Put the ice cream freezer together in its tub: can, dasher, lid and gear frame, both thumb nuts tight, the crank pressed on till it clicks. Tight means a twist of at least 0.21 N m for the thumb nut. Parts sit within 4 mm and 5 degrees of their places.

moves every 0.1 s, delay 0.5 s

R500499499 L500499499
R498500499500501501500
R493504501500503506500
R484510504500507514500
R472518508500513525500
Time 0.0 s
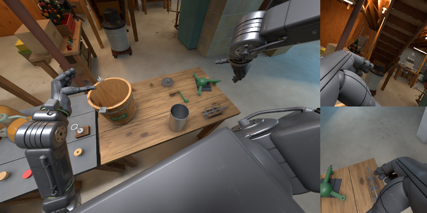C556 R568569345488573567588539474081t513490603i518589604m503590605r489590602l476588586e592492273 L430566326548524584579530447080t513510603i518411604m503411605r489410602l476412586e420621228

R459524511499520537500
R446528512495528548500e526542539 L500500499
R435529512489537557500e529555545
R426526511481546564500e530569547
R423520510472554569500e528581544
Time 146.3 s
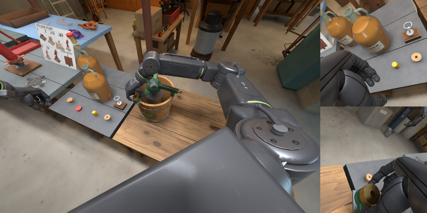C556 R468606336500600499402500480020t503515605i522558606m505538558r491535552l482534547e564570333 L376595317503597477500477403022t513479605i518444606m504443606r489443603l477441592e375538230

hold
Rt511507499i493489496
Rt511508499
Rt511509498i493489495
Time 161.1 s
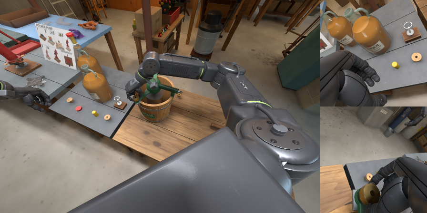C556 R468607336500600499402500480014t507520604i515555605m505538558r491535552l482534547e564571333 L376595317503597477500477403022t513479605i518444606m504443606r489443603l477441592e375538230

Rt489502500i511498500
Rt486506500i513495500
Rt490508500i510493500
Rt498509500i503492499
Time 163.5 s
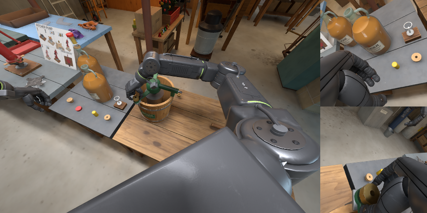C556 R468607336500600499402500480022t512515604i513560605m505538558r491535552l482534547e564571333 L376595317503597477500477403022t513479605i518444606m504443606r489443603l477441592e375538230

Rt509514499i493487497
Rt511509500i492488497
hold
Rt511508499
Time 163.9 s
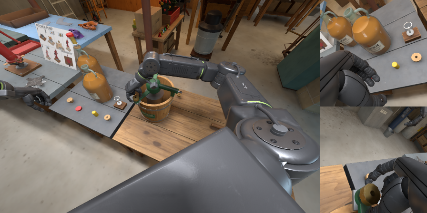C556 R468607336500600499402500480016t497518605i527555606m505538558r491535552l482534547e564571333 L376595317503597477500477403022t513479605i518444606m504443606r489443603l477441592e375538230

Rt511508498i494489495
Rt511509498i493489495
Rt512510498i493489495
Rt512510498i493488496
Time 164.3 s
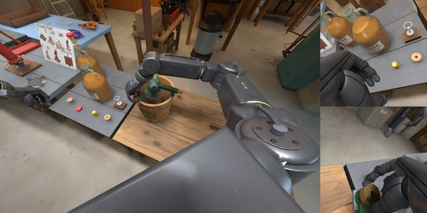C556 R468607336500600499402500480009t500524605i526552606m505538558r491535552l482534547e564571333 L376595317503597477500477403022t513479605i518444606m504443606r489443603l477441592e375538230

Rt513511497
Ri496487496
Rt507498500i497500499
Rt505496500i498503499
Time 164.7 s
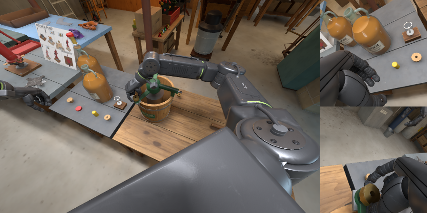C556 R468607336500600499402500480012t503522604i521554606m505538558r491535552l482534547e564571333 L376595317503597477500477403022t513479605i518444606m504443606r489443603l477441592e375538230

Rt504494500i500505500
Rt501496500i502503500
Rt494499500i507501500
Rt488503500i512497500
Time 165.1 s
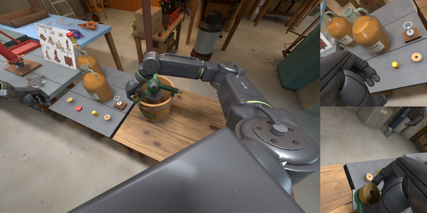C556 R468607336500600499402500480014t508520604i513556606m505538558r491535552l482534547e564571333 L376595317503597477500477403022t513479605i518444606m504443606r489443603l477441592e375538230

Rt486506500i513494500
Rt491507500i509493500
Rt499510500i501491499
Rt507513500i494488498
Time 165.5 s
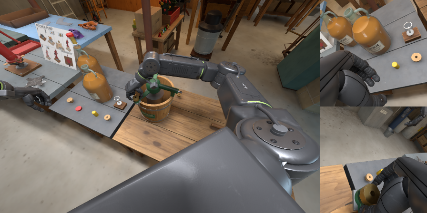C556 R468607336500600499402500480022t511514604i514560605m505538558r491535552l482534547e564571334 L376595317503597477500477403022t513479605i518444606m504443606r489443603l477441592e375538230

Rt510514499i492486496
Rt511508500i493489497
Ri493489496
Rt512508499
